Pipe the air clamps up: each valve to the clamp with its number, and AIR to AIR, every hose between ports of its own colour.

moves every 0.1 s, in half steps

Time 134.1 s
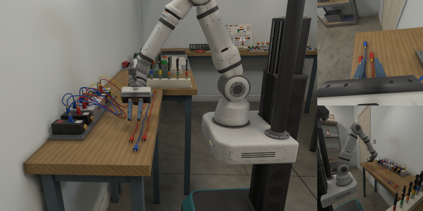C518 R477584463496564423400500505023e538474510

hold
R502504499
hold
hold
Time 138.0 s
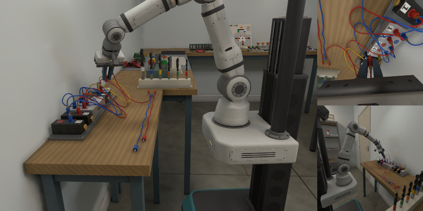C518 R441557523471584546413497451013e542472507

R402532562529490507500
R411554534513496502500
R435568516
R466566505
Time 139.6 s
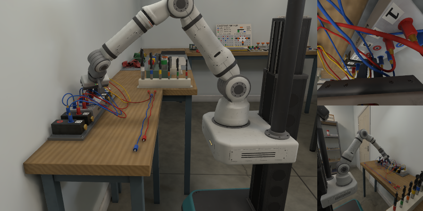C518 R422579531466576555415501447013e519484506

R500532500495500498500
R498542501493500495500
R498552501491500492500
R498550501
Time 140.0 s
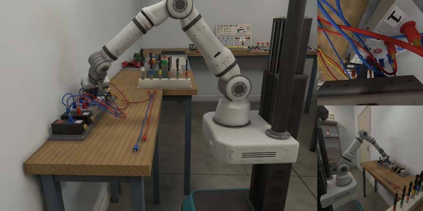C518 R422581531466577554415500447013e518485506

R498542501
R498526501498500497500
R500510500501500497500
R500502500502500499500
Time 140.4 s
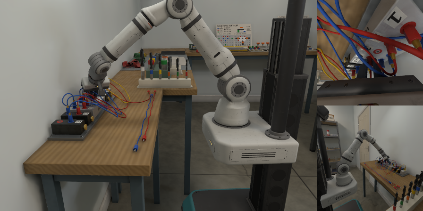C518 R422581531466577555415500447013e518485506

R500496500
R500494500501500502500
hold
hold
R500494500501500502510
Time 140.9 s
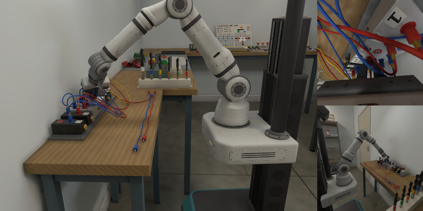C518 R422581531466577555415500447013e518485506

hold
hold
hold
R502498496
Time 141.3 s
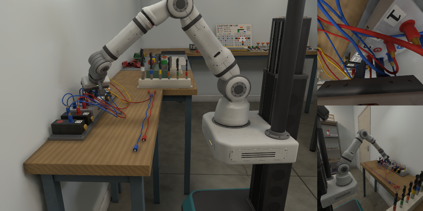C518 R422580531465576555415500447023e519485506

R511478482
R523452464
R538426449501498497500
R547412446502496495500
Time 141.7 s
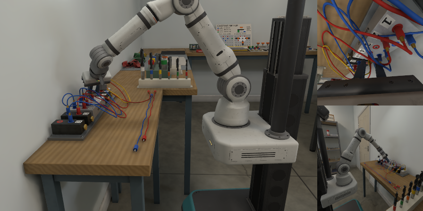C518 R426572525466576555415500447023e525481504

R557414463506484483500
R563426490510470469500
R563448522514460460500
R561466543516458459500
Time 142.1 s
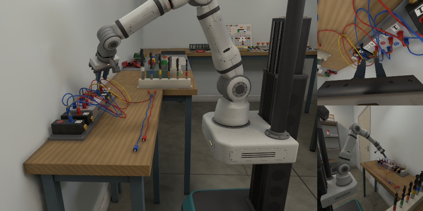C518 R439557522469579554428518433023e539473505

R558480554516458459500
R553488557514460460500
R549492557514460460500
R546496557516460459500
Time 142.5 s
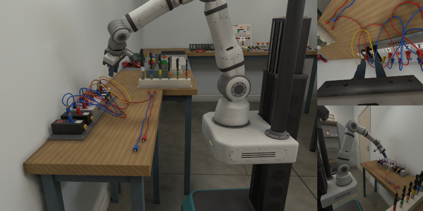C518 R450554533476581554459542419023e548470509

R544496558516458459500
R542498557516458459500
R539500556516460459500
R539502556516460459500
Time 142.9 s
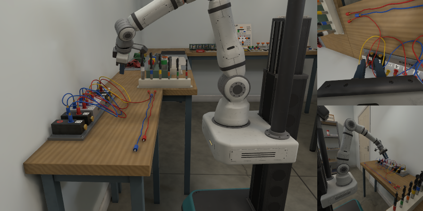C518 R458554545483581557498557418023e552469511

R539502556514460460500
R539500556514458460500
R538502554516458459500
R536504555516460459500
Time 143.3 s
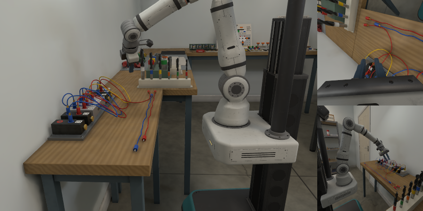C518 R466554556489579561538560429023e555468513

R539506556514460460500
R537508557514460460500
R540510558516458459500
R538512559516458459500
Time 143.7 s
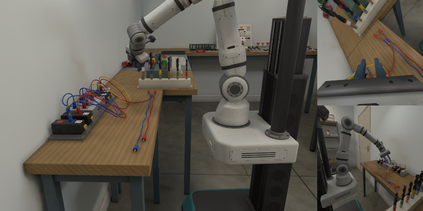C518 R474556568493575566572550451023e558468515

R538514559514458460500
R539518561514460460500
R536528560516460459500
R535538561516460459500
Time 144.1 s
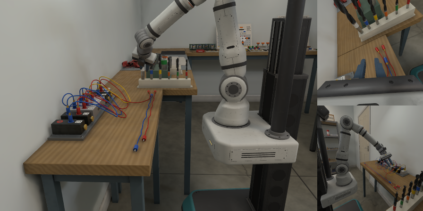C518 R482560580494570571594529480023e559467517

R527554556514458460500
R521568550513460463500
R513582539511470471500
R505588529507480480500
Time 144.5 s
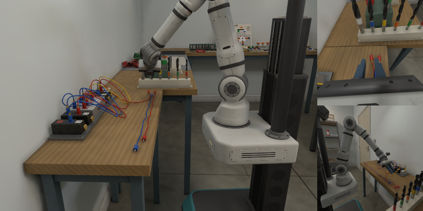C518 R486573590491565575600504508023e551469522

R500576521504490491500
R498556513
R499528507
R499510503
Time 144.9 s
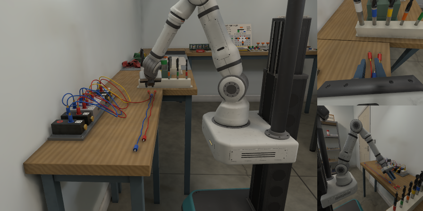C518 R486585594491564576599500512023e542473527

hold
hold
hold
hold
R496518525499494498500
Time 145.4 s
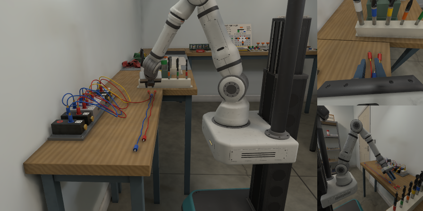C518 R486585594491564576599500512023e542473527

R494538550499490498500
R494550554499492498500
R494546538
R496534521
